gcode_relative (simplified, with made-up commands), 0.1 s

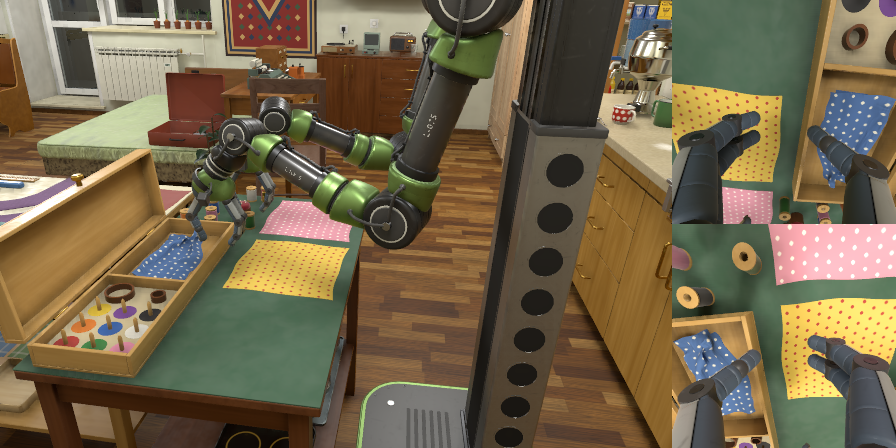R 539 -114 883, 0 1 -100, -100 1 0, 51, tips 0 -35 145, 12 34 147, -12 34 147. L 554 82 886, 0 0 -100, 100 -1 0, 51, tips 0 35 146, 12 -34 146, -12 -33 146. Base. Camera 177 1028 1371, 11 -90 -42, -99 -13 1

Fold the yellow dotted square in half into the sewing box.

T1 G91 G1 X-15.9 Y-1.5 Z-3.4 A0.0 B0.1 C-0.2 S51.7
T2 G91 G1 X-16.7 Y-1.5 Z-3.9 A0.0 B0.1 C-0.3 S51.8
